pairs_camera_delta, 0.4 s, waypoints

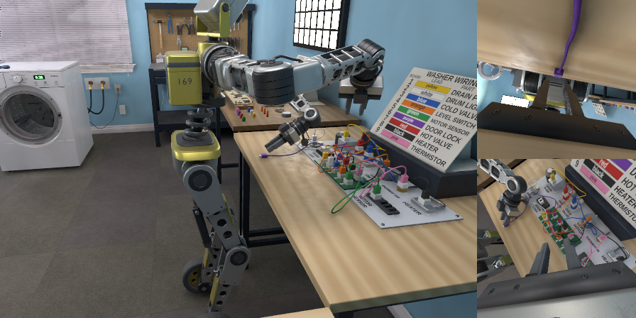R 348 -147 991, 13 53 84, 97 9 -21, 28. L 124 -46 1337, -81 57 11, 14 37 -92, 28. Base. Camera 515, 0 -92 -39

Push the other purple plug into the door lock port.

R: position x=+0 y=+0 z=+0 | L: position x=-11 y=+24 z=+8 rotation rx=+0.0 ry=-0.1 rz=-0.1 | base forward=+0 left=+0 turn_left=+0.0
